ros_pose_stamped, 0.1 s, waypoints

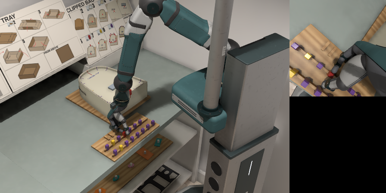R 265 343 827, -53 -8 -84, 81 25 -53, 17, tips 20 7 125, 20 40 114, 6 40 63. Base. Camera -830 993 1979, 65 -46 -60, -57 -82 1
pose: {position: {x: 0.2647, y: 0.3428, z: 0.8266}, orientation: {x: -0.578, y: -0.767, z: 0.200, w: 0.195}}
gripper: {position: 0.0175}
thumb: {thumb_x: 0.0205, thumb_y: 0.0072, thumb_z: 0.1248}
index: {index_x: 0.0200, index_y: 0.0396, index_z: 0.1135}
middle: {middle_x: 0.0055, middle_y: 0.0398, middle_z: 0.0634}
base: {forward: 0.0000, left: 0.0000, turn_left: 0.000}

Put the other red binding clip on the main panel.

pose: {position: {x: 0.2648, y: 0.3430, z: 0.8184}, orientation: {x: -0.575, y: -0.770, z: 0.199, w: 0.194}}
gripper: {position: 0.0154}
thumb: {thumb_x: 0.0204, thumb_y: 0.0121, thumb_z: 0.1248}
index: {index_x: 0.0200, index_y: 0.0393, index_z: 0.1134}
middle: {middle_x: 0.0056, middle_y: 0.0395, middle_z: 0.0628}
base: {forward: -0.0006, left: 0.0000, turn_left: 0.000}
